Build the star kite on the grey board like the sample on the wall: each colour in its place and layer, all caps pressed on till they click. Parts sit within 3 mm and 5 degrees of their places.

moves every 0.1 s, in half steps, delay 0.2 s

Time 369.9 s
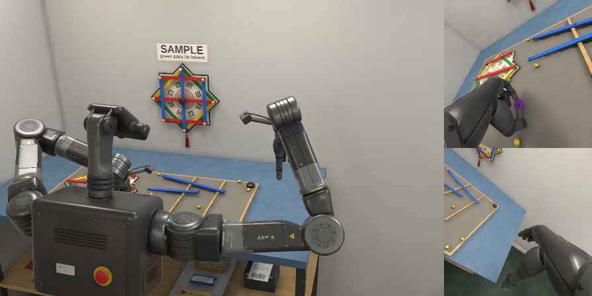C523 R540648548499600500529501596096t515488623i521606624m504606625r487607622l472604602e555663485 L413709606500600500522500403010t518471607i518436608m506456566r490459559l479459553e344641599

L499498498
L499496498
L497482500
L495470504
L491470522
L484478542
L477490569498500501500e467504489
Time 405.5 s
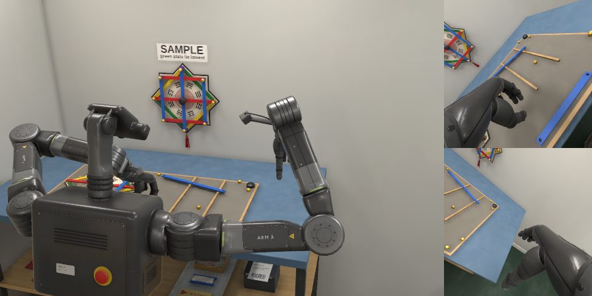C523 R540648548499600500529501596096t515488623i521606624m504606625r487607622l472604602e555662484 L434699592501600500441501419022t515472624i524434625m506434625r490459566l478461559e344644600

L531500445497466502500
L526506454498470501500
L518520464498478501500e574494493
L509528478498486501500e549504496
L505528489e529508499
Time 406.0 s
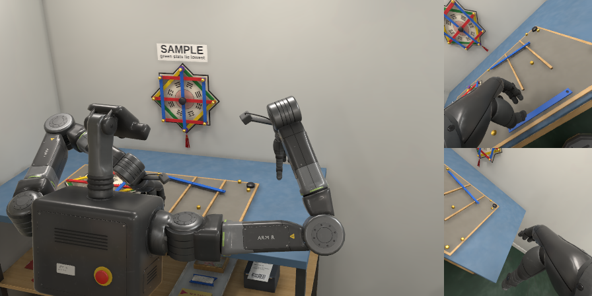C523 R540648548499600500529501596096t515488623i521606624m504606625r487607622l472604602e555662484 L443700578500600499469499405022t515472624i524434625m506434625r490459566l478461559e372638601

L499520496e514512502
L499510498e506504501
Le503502500
hold
hold
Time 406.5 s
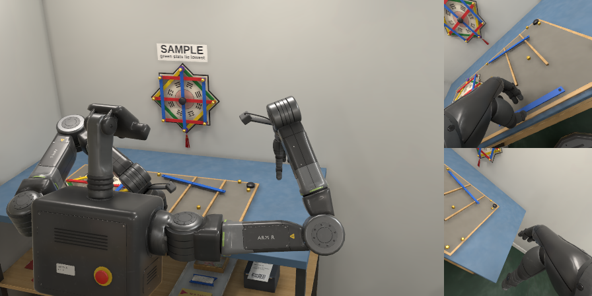C523 R540649548499600499529501596096t515488623i521606624m504606625r487607622l472604602e555662484 L444706575499600498475498403022t515472624i524434625m506434625r490459566l478461559e379639601

hold
hold
L498506497
L496514495
L496520495
L496520498
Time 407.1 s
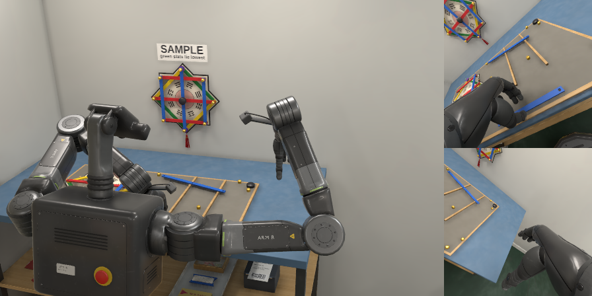C523 R540648548499600500529501596096t515488623i521606624m504606625r487607622l472604602e555662484 L444707575499600498475498403022t515472624i524434625m506434625r490459566l478461559e379639601

L496516498
L497512500
L499504498
L499500498
Lt500496500i500502500m500503500
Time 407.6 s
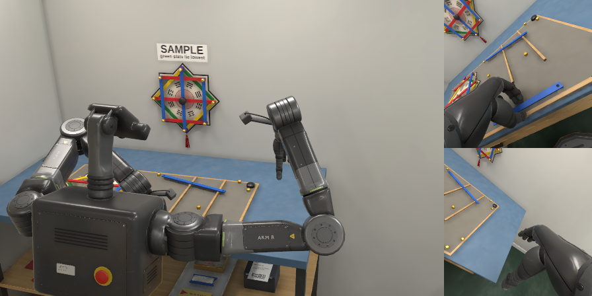C523 R540648548499600500529501596096t515488623i521606624m504606625r487607622l472604602e555662484 L444711574499600498475498403022t515472624i524434625m506435625r490459566l478461559e381642602

Lt500494500i500504500m500505500
hold
Lt500495500i500504500m500505500
Lt500495500i500504500m500505500
Lt500495500i500504500m500505500
Lt500500499i500504500m500501499
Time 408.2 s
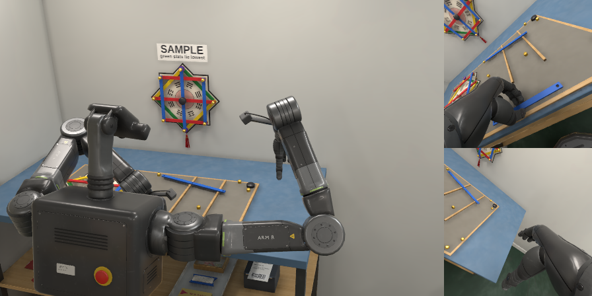C523 R540648548499600500529501596096t515488623i521606624m504606625r487607622l472604602e555662484 L444711574499600498475498403012t515466625i524439625m506439625r490459566l478461559e381642601

Lt500501499
Lt500494498i499501499m500504498r500500499
Lt500490498i499501499r500500497l501500498
Lm500504499
L497498500t501492498i500502499m500504499r500500497l501500497
